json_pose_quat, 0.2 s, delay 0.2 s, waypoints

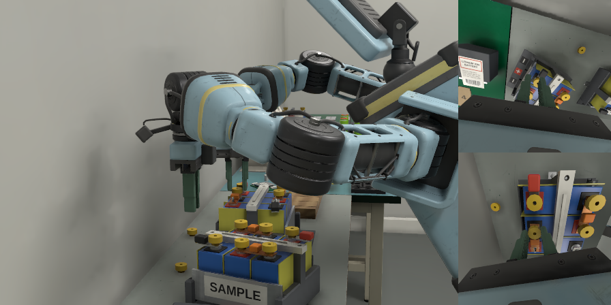R 515 18 144, 0 1 -100, -92 -38 0, 25. L 456 404 203, 0 0 -100, 18 -98 0, 16. Base. Camera -34 1432 511, 37 -91 -18, -93 -37 -2
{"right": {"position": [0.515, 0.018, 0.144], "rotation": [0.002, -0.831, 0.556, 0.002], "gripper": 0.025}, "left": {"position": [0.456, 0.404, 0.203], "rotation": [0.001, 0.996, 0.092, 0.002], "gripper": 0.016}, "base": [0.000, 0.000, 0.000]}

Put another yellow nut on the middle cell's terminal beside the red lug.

{"right": {"position": [0.515, 0.019, 0.142], "rotation": [0.001, -0.966, 0.258, 0.003], "gripper": 0.032}, "left": {"rotation": [0.003, 0.996, 0.092, 0.006]}}
